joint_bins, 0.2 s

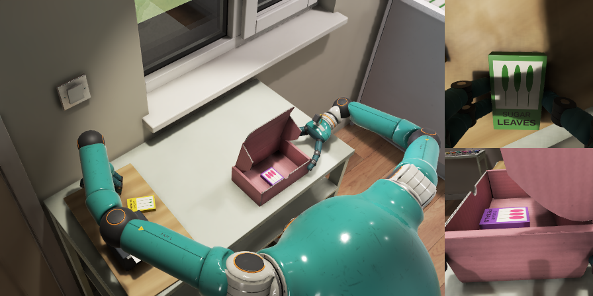R joints 45 68 -28 80 144 -80 -7, 463 -249 45, -11 95 -31, 99 11 0, 126, tips 0 -76 144, 12 75 145, -12 74 146. L joints 94 54 -64 50 85 -84 -105, 667 338 29, 6 -1 -100, 50 86 2, 46, tips 0 30 145, 12 -34 146, -12 -32 147. Torso joints 409. Base. Camera -262 546 1242, 54 -38 -75, -55 -83 2

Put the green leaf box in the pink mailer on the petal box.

128 128 128 128 128 128 128 239 128 128 128 128 128 128 128 128 128 132 133 130 140 129 119 137 64 128 128 128 128 128 128 128 128 128 128 128 128 128
